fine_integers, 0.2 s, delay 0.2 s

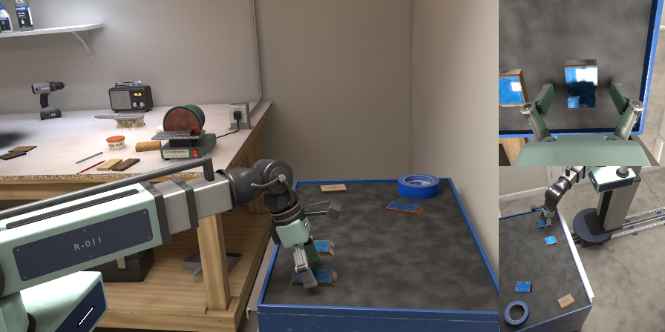R 550 358 16, 32 0 -95, 0 -100 0, 92. Base. Camera 659 -605 590, -22 92 -32, 98 20 -9
54960,35771,1638,-30980,-7,-5162,9188,0,0,0

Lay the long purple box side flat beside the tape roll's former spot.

55091,35920,2848,-30982,-31,-5148,9585,0,0,-1
